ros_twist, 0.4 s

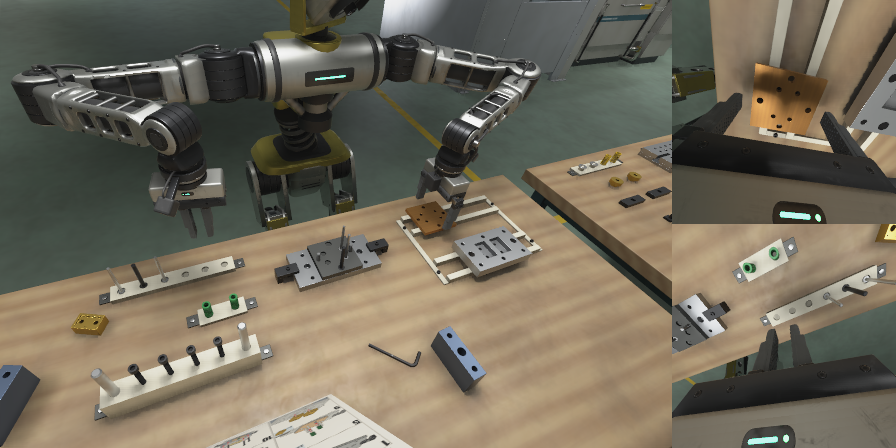R 309 -340 143, 0 0 -100, -22 -98 0, 18. L 338 206 49, 0 0 -100, 100 -3 0, 110. Base. Camera 813 -338 627, -62 35 -70, 42 90 8

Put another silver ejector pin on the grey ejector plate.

right_twist: {linear: {x: -0.035, y: -0.189, z: -0.042}, angular: {x: 0.01, y: 0.00, z: -0.14}}
right_gripper: {position: 0.018}
left_twist: {linear: {x: 0.000, y: 0.000, z: 0.000}, angular: {x: 0.00, y: 0.00, z: 0.00}}
left_gripper: {position: 0.110}
cmd_vel: {linear: {x: 0.000, y: 0.000}, angular: {z: 0.000}}
